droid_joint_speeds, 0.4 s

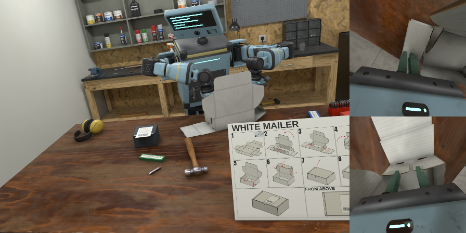R joints 126 28 -110 98 -82 74 -25, 504 -113 82, 7 2 -100, -100 -5 -7, 42. L joints 114 39 -92 105 -88 89 -109, 476 171 93, 1 0 -100, 8 -100 0, 6. Torso joints 453. Base. Camera 1824 -467 633, -92 11 -37, 18 97 -15

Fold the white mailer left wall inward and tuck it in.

[0.00, 0.00, 0.00, 0.00, 0.00, 0.00, 0.00, 0.60, 0.01, -0.25, 0.03, -0.12, 0.02, 0.04, 0.13, 0.51, 0.000, 0.000, 0.000, 0.000]
